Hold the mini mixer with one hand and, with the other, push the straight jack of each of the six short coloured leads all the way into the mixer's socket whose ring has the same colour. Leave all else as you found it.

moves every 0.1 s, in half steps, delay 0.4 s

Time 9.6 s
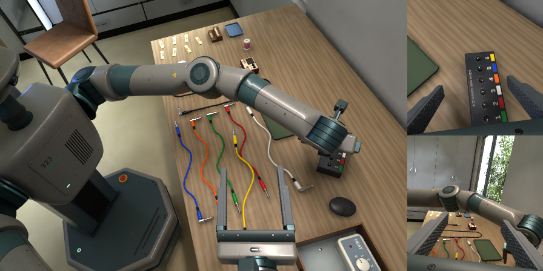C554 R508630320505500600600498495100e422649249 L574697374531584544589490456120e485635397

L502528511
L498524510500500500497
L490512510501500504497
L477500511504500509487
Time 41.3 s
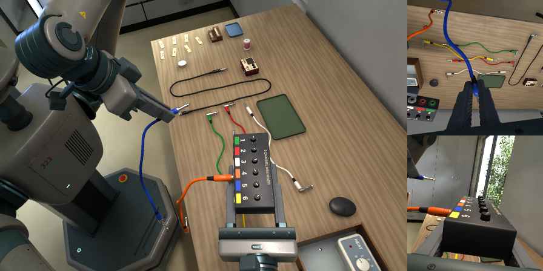C554 R509630321505499600600498495070e423650250 L468614344541589520458499591012e440567413

L539526396498542498500e528540434
L543548413498534498500e536544448
L541568443498522500500e541542472
L536572473
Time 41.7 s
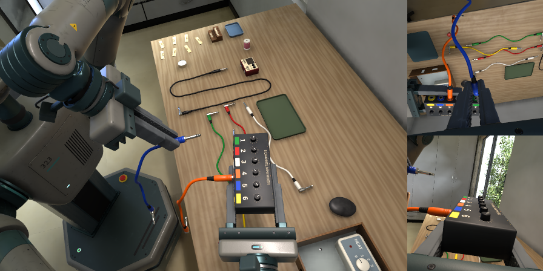C554 R509630321505499600600498495070e423650250 L473612323545589508485498599012e442572399

L522552494
hold
L499504504
hold
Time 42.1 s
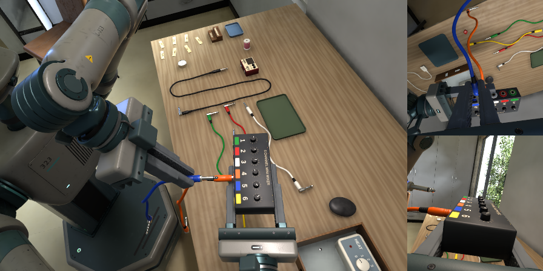C554 R509630321505499600600498495070e423650250 L482622308546589499504498600012e448578393

hold
hold
hold
L499498504
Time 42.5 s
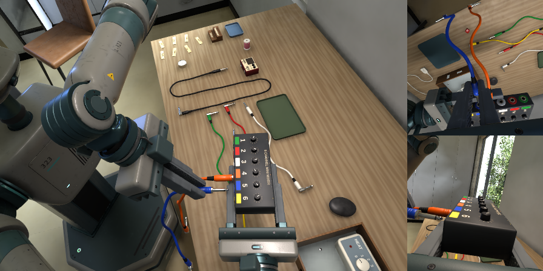C554 R509630321505499600600498495070e422650250 L483626308546589499505499600012e450579393

L499498506
hold
hold
hold
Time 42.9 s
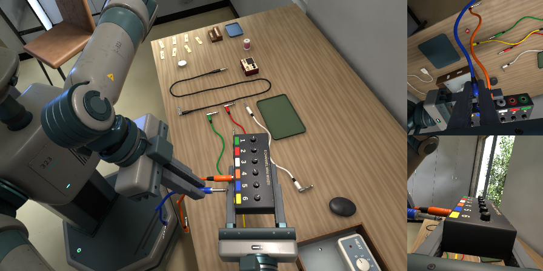C554 R509630321505499600600498495070e422650250 L483626308546589499505499600012e450579393

hold
hold
hold
hold
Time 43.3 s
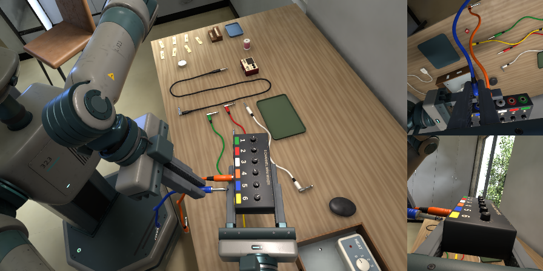C554 R509630321505499600600498495070e423650250 L483626308546589499505499600012e450579394

hold
hold
hold
hold
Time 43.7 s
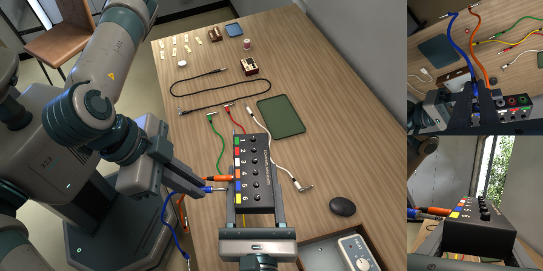C554 R509630321505499600600498495070e423650250 L483626308546589499505499600012e450579394

hold
hold
hold
hold
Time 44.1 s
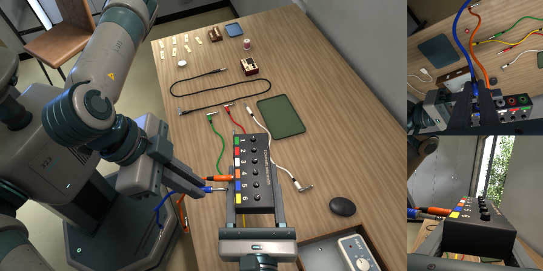C554 R509630321505499600600498495070e423650250 L483626308546589499505499600012e450579394

hold
hold
hold
hold
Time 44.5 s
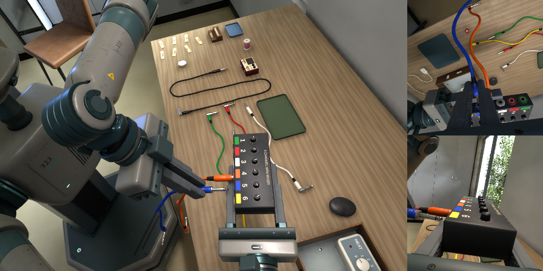C554 R509630321505499600600498495070e423650250 L483626308546589499505499600012e450579394

hold
hold
hold
hold
